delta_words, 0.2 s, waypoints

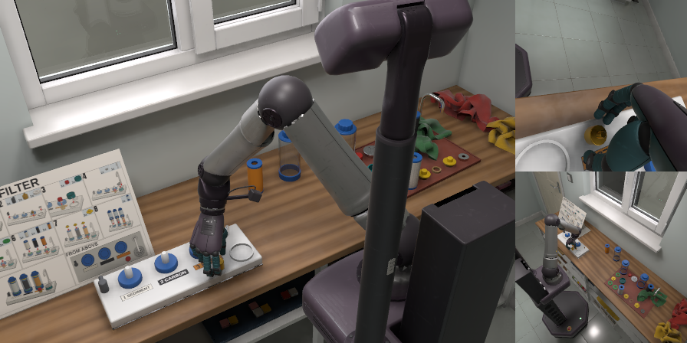R -136 1008 956, 5 99 17, -25 17 -95, 43, tips 15 18 124, 23 76 125, 6 76 125, -10 40 66, -21 39 60. Base. Camera 1868, -2 61 79, 100 4 0

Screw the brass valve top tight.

R down 1 ccw 1 close 2t500502500i500498500m500498500r500500500l500500500 B500500500
